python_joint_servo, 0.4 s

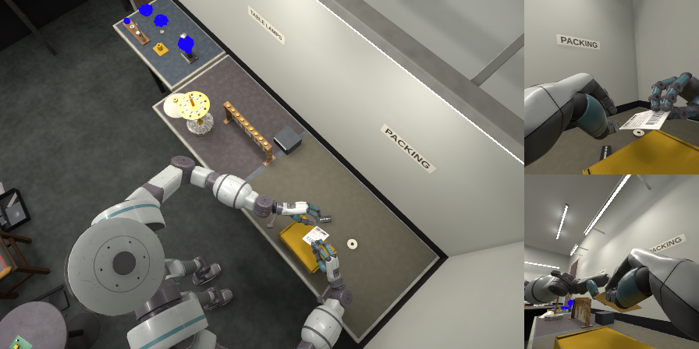R joints 44 47 -57 76 -1 66 87, 627 -157 197, -11 96 -25, 42 27 87, 0, tips 21 49 152, 30 64 154, 6 69 154. L joints 39 35 -57 108 -17 -27 90, 686 -52 180, 45 -62 -64, -79 5 -61, 17, tips 22 -39 153, 30 -76 155, 6 -77 154. Torso joints 561. Base. Camera 342 -249 1711, 15 32 -94, 88 -47 -2
right.servo_j([0.767, 0.812, -0.987, 1.323, -0.024, 1.160, 1.517])
right.gripper.move(0.000)
right.move_thumb(0.021, 0.049, 0.152)
right.move_index(0.030, 0.064, 0.154)
right.move_middle(0.006, 0.069, 0.154)
left.servo_j([0.683, 0.611, -0.991, 1.880, -0.294, -0.479, 1.575])
left.gripper.move(0.017)
left.move_thumb(0.022, -0.039, 0.153)
left.move_index(0.030, -0.076, 0.155)
left.move_middle(0.006, -0.077, 0.154)
torso.move(0.561)
base.move(0.000, 0.000, 0.000)

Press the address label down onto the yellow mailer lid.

right.servo_j([0.731, 0.781, -0.994, 1.285, -0.034, 1.185, 1.471])
right.move_thumb(0.024, 0.059, 0.149)
right.move_index(0.029, 0.055, 0.150)
right.move_middle(0.006, 0.065, 0.152)
left.servo_j([0.660, 0.627, -0.974, 1.883, -0.302, -0.456, 1.578])
left.gripper.move(0.016)
